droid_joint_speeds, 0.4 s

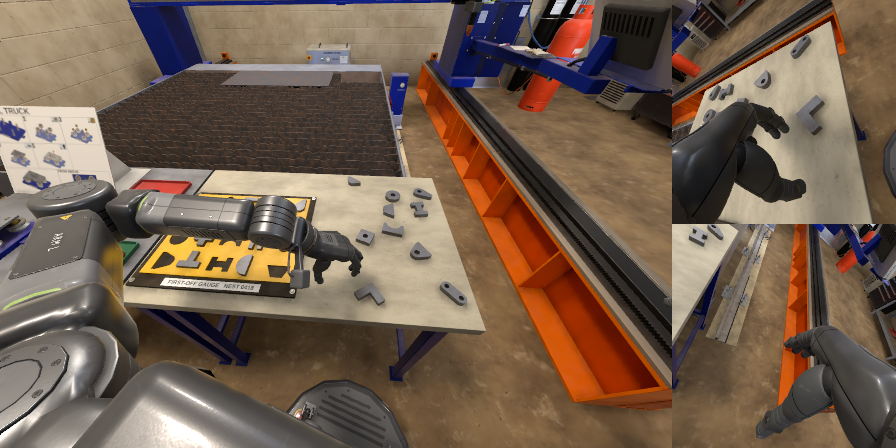R joints 45 114 -37 132 90 -52 33, 332 -400 1062, 0 0 -100, 100 0 0, 96, tips 15 -12 123, 21 106 124, 4 106 125, -13 107 122, -28 104 102. L joints 78 62 -88 136 61 -55 30, 339 124 928, -1 0 -100, -63 78 1, 65, tips 15 -7 125, 24 -87 126, 6 -87 126, -10 -40 66, -22 -39 60. Torso joints 300. Base. Head 20 45. Camera 84 27 1391, 64 24 -73, 34 -94 -1

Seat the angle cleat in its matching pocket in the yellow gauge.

[0.00, 0.00, 0.00, 0.00, -0.01, 0.00, 0.00, 0.00, 0.000, 0.000, 0.000, 0.000, 0.000, 0.000, 0.000, 0.000, 0.000, 0.000, 0.000, 0.000, 0.000, 0.000, 0.000, -0.05, -0.59, -0.03, -0.09, -0.45, -0.41, 0.77, 0.32, 0.000, 0.000, 0.000, 0.000, 0.000, 0.000, 0.000, 0.000, 0.000, 0.000, 0.000, 0.000, 0.000, 0.000, 0.000, 0.001, 0.000, 0.000, 0.000, 0.00, 0.00]
